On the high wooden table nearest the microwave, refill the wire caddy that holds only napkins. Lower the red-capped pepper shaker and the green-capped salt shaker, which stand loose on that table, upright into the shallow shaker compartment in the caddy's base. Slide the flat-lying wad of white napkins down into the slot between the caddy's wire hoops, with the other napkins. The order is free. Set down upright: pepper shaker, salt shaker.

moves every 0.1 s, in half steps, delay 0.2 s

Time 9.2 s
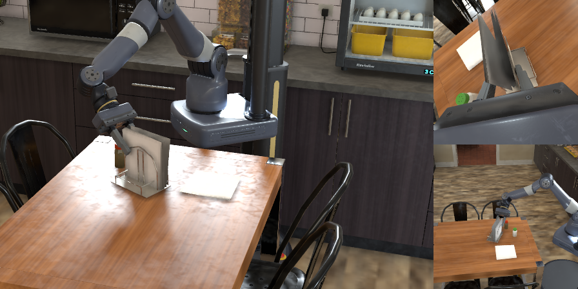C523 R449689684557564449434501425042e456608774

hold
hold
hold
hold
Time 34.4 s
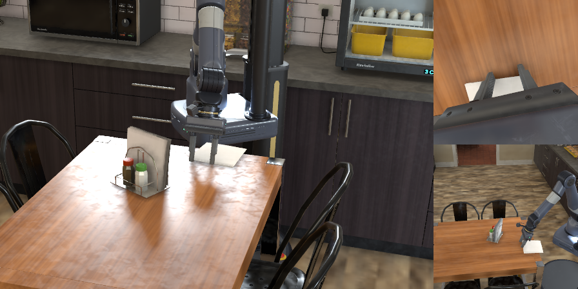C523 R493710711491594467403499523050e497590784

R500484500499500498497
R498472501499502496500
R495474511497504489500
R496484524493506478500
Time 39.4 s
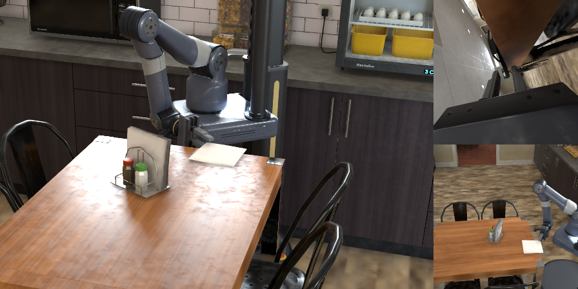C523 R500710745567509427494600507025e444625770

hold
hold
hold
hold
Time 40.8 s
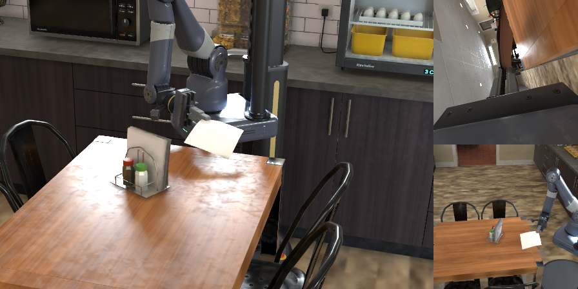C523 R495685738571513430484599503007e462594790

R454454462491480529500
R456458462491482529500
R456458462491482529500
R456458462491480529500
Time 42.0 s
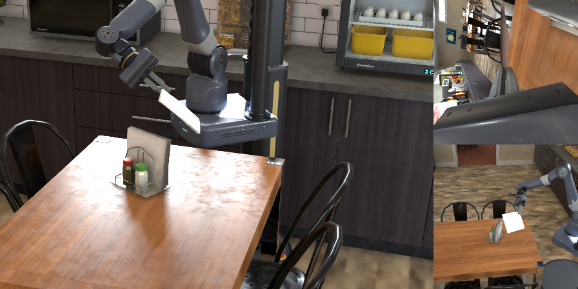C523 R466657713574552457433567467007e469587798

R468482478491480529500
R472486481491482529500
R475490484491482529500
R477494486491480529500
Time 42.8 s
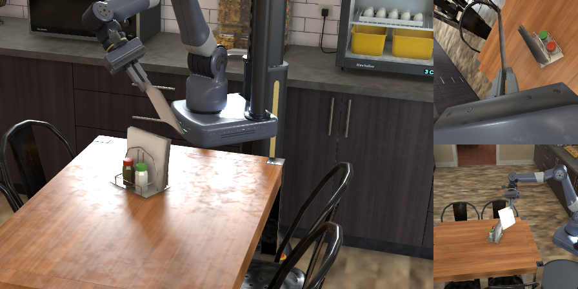C523 R455653705557575468426531440007e468590792

R478496489491480529500
R478496489491482527500
R482496489492484525500
R485496492493488519500
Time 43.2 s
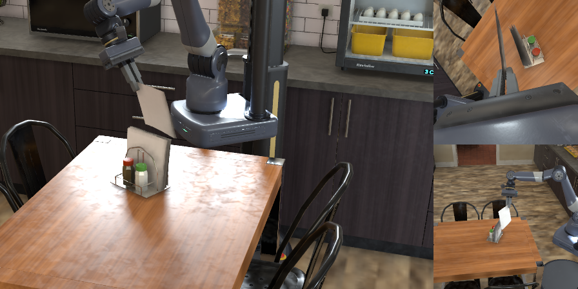C523 R449652701543585470432509427007e469591789

R490496498497494512500
R496498499499498506500
R500498500
hold
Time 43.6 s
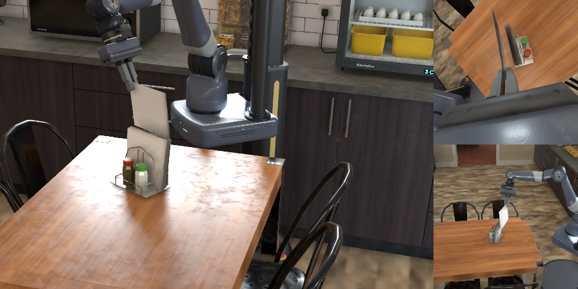C523 R447652699536588470436500423007e469591789

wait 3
R501498504
hold
R499496504
hold
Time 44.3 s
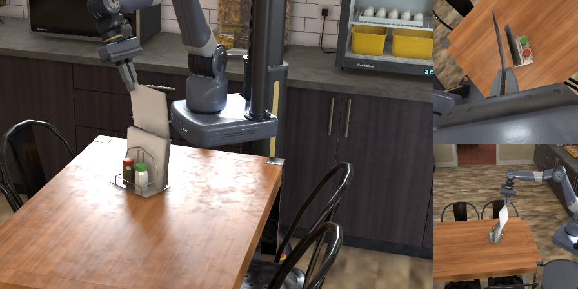C523 R447652699536588470436500423007e470591789

hold
hold
R499500498495498503500
R494500492492498506500
R484500482490498508500
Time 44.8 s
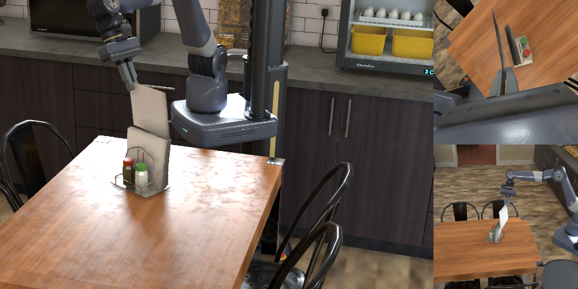C523 R447652699536588470436500423007e470591789

R476502472490500508500
R476504472495500505500
R479502476
R489500487
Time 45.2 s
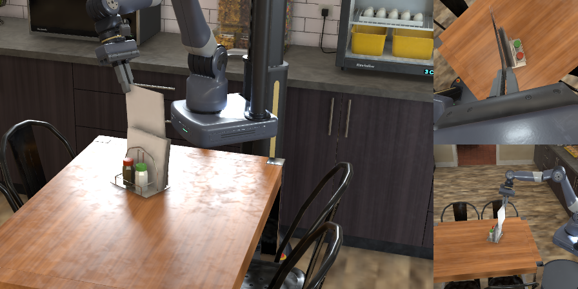C523 R443652694531588464437491423007e468593786

R496498499
hold
hold
R501508502
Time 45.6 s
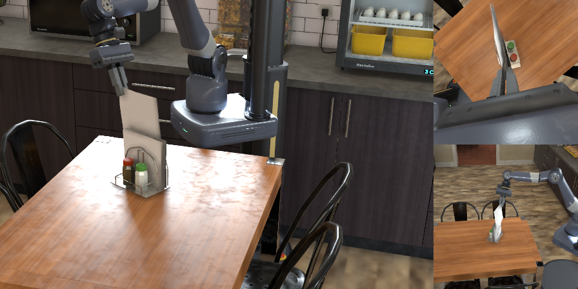C523 R441652691531588464437491423007e467595785

R501520502
R501528502498500500500
R501530502
R503536505
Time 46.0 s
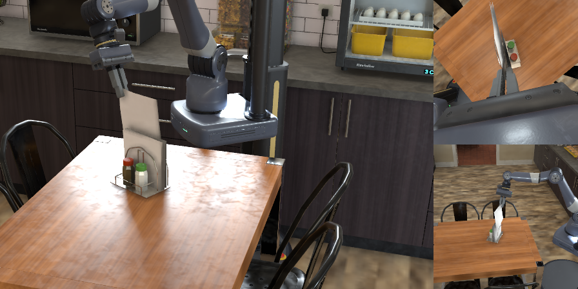C523 R441655691531588464437491423007e466595784

R506544508
R508550510
R506552510
R504554507
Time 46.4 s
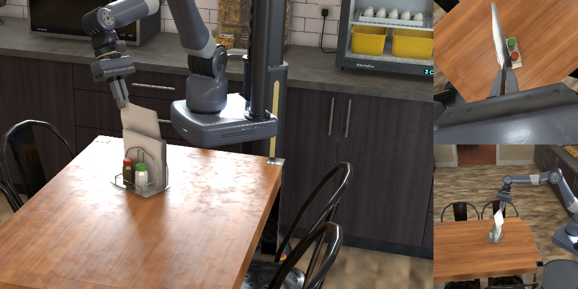C523 R442664692531588464437490423007e466595784

R503550505
R503544505
R501534504
R501528504
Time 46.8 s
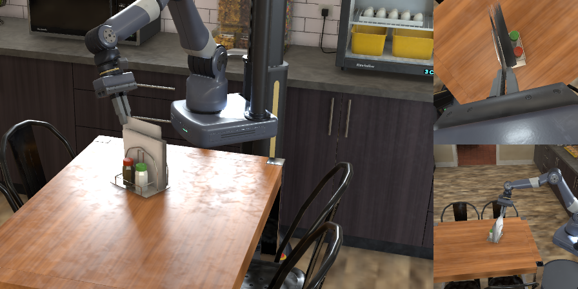C523 R443676693531588464437491423007e465597782

R501522502
R501510502
hold
hold
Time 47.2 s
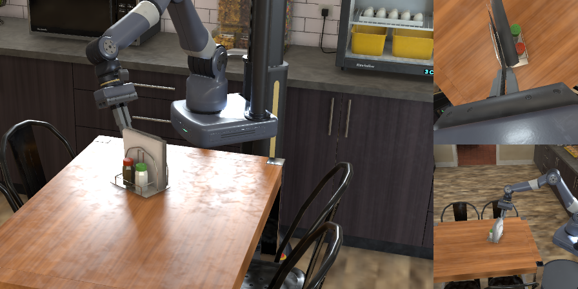C523 R443682693531588463437490423007e465598781

R500498502497502503500
R500494502497504505500
R501492502495504505500
R501490502495504505500
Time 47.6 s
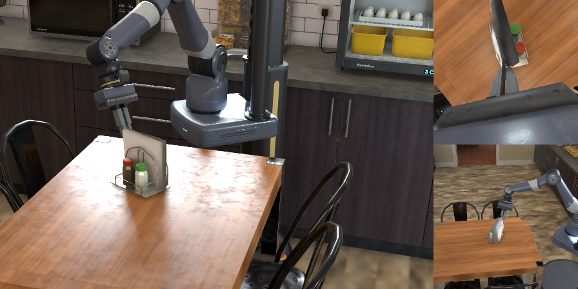C523 R443682693530588463437489423007e465598782

hold
hold
hold
hold
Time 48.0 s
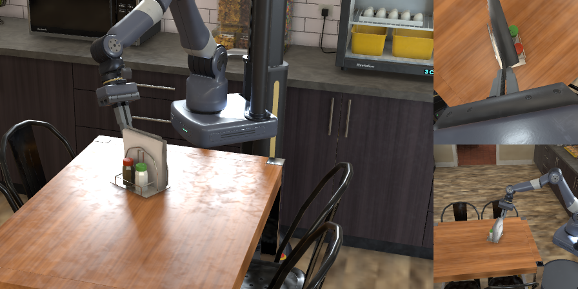C523 R443680693527587459435485425007e467596784

R500498502500500500509
hold
hold
hold
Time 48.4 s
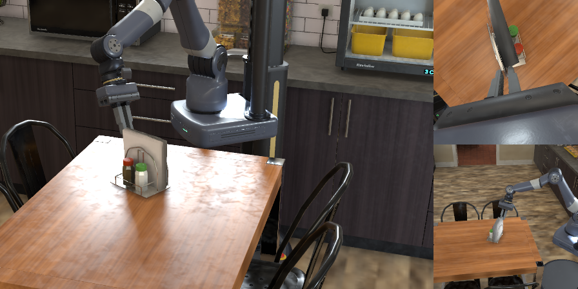C523 R443681693527587459435485425016e467596784

hold
hold
R499498504
R493498511
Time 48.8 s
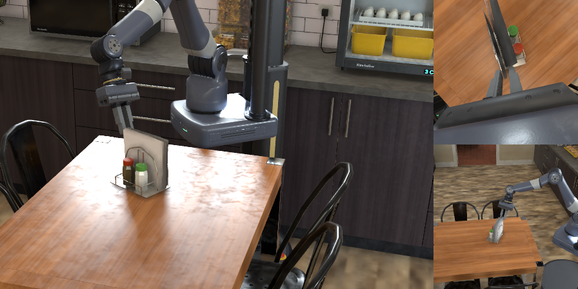C523 R443681693527587459435485425016e467596784

R486498517
R476502523499500498500
R473506526498500493495
R481516518495500486500
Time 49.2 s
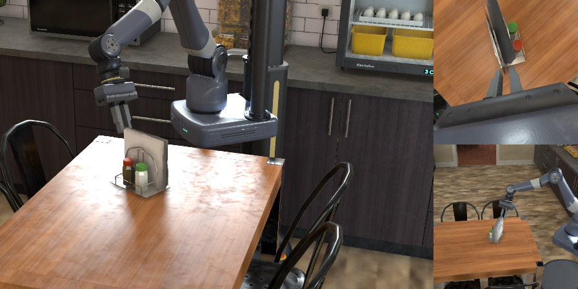C523 R440681696527587459435485425016e465595785

R494524509495498480494
R501528502494498476500
R501528502492500475494
R501526502494500476500
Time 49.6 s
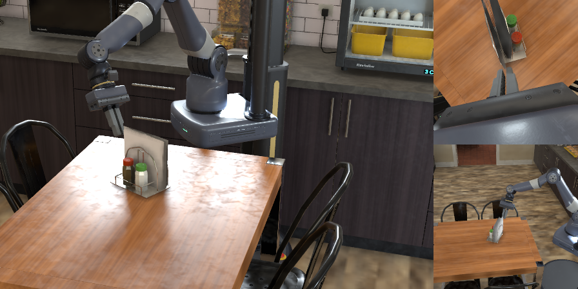C523 R437686698539581457434492425007e459599783

R501522502495500478500
R501518502496498485500
R501510502496500491500
R501502502497500495500
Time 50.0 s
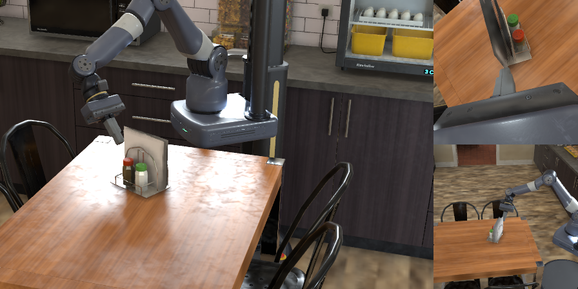C523 R437691698551572454434499425000e453605781

hold
R500498502
hold
R501498502
R509500498
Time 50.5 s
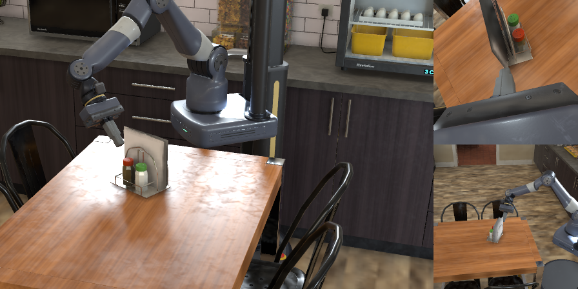C523 R437692698553571453434500425000e452606780

R516500492
R520500486
R522500485
R520500486
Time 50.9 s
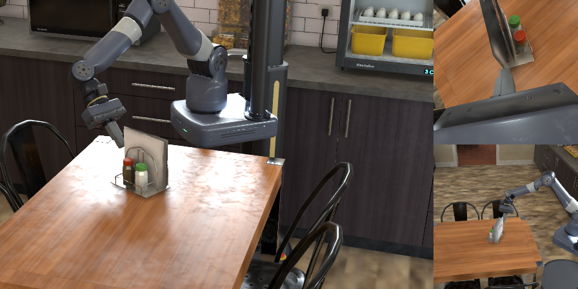C523 R440692696553571453434500425000e453606779

R517500490
R509500496
hold
hold
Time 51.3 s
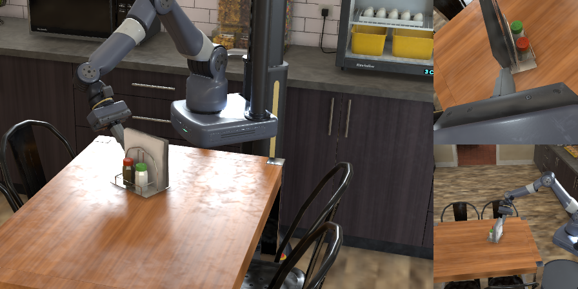C523 R443693693553571453434500425000e455606778

R494496507500500498540
R487494509499502498540
R488488505497504497540
R492482498495504497540
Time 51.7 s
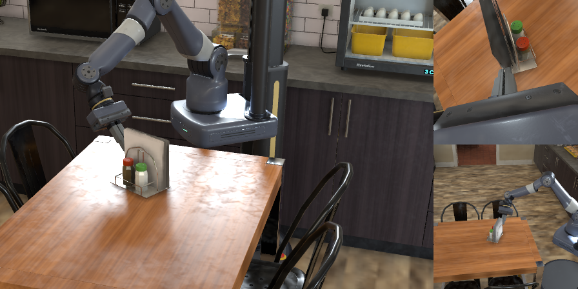C523 R443692694553570453434500425007e455606778

R493480494495504495537
R493482494495504495500
R495484495495504495500
R497484497495504495500
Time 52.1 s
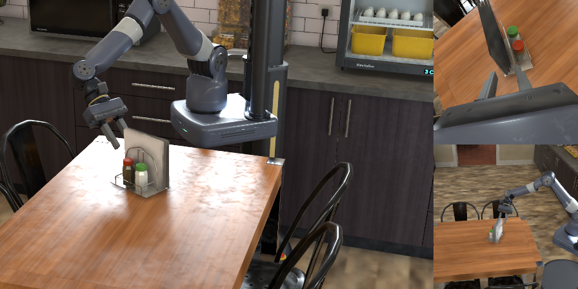C523 R440689693554567449431500427047e453606779

R498490500
hold
hold
hold
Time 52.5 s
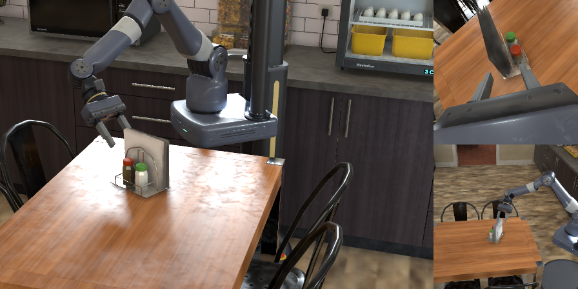C523 R440687692555564447430500429057e453606780

R510500494
R520502486
R530504477
R536504472
R531504475
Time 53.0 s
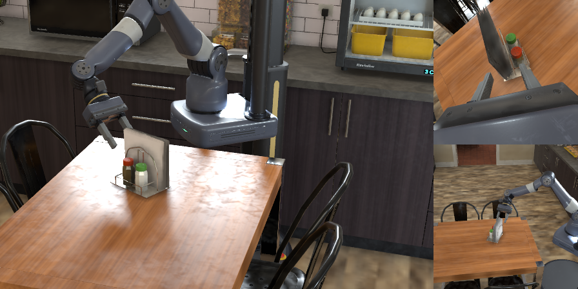C523 R442688689555564447430501429057e455606778

R523502483
R514502493
R506500499
hold
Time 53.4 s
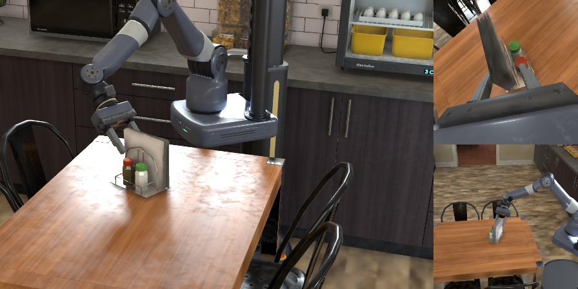C523 R448689684555564447430500429057e457607775

R500498502500500500481
hold
hold
hold
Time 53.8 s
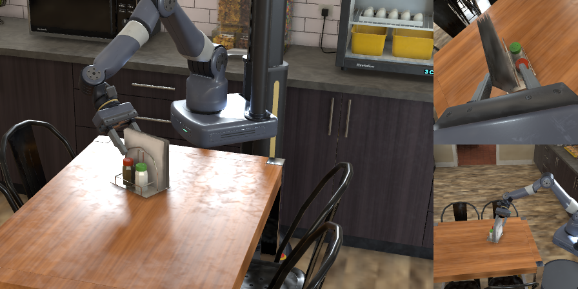C523 R449689684555564447430501429054e457607775

hold
R501498502
hold
hold
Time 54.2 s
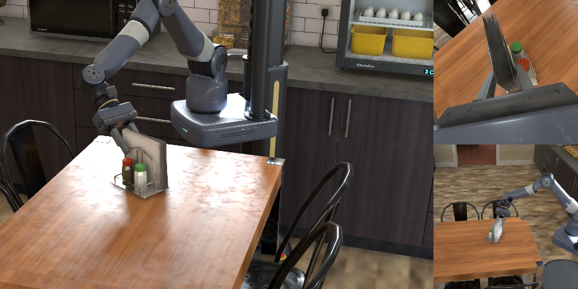C523 R449689684555564447430500428042e457607775

R499498496
R497498489
R495500478500498500500
R493500469
R492500457500496498500
R489500450500496498500
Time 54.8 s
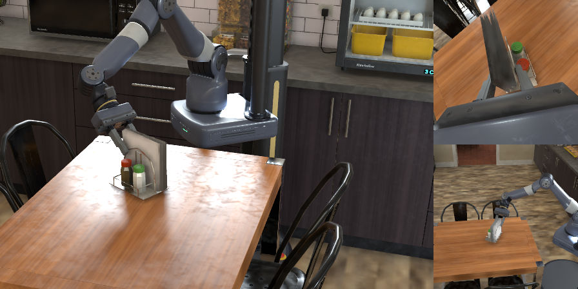C523 R448689680555564447431500428042e456611772

R486500439500496500500
R485500437500496500500
R486500439500496498500
R487500443
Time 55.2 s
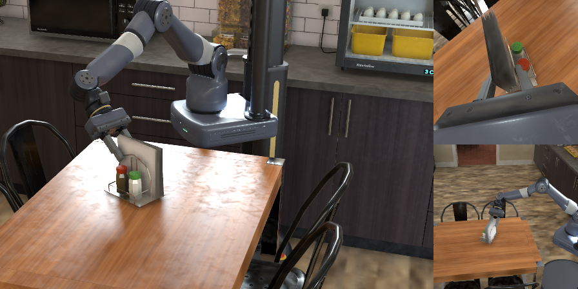C523 R445689668557565449433500425042e453623764

R491500453500498500500
R493500461500498500500
R496500474
R498500483499498498500
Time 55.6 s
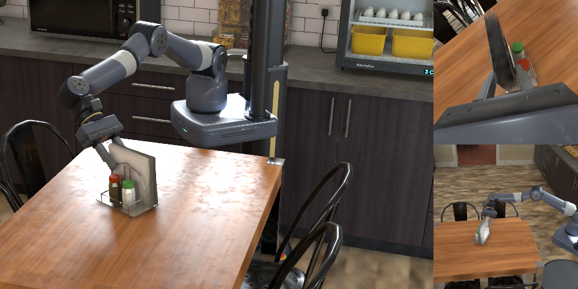C523 R443689657558565451435500424042e451639757

R499498494
R500498500
hold
hold
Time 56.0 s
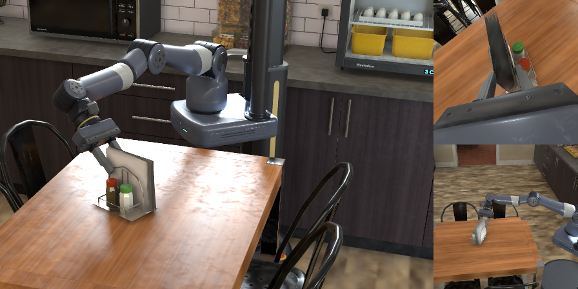C523 R442689653559564451436500423042e450646755

R501498502500500500516
hold
hold
hold
